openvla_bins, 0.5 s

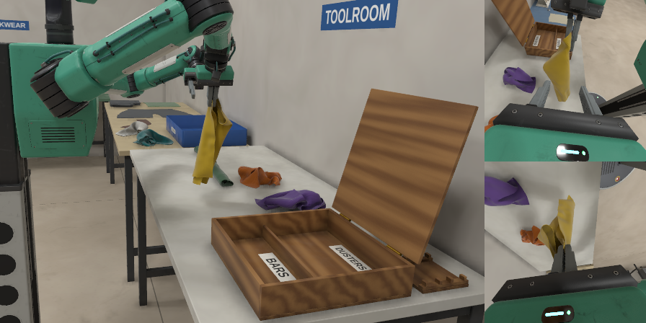R -98 -189 1478, -13 77 62, -97 4 -26, 3. L -135 -233 1611, 19 76 -63, -97 4 -25, 60. Base. Camera 1378, 4 -97 -24

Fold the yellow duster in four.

128 128 128 128 128 128 1 128 128 128 128 128 128 139 128 128 128
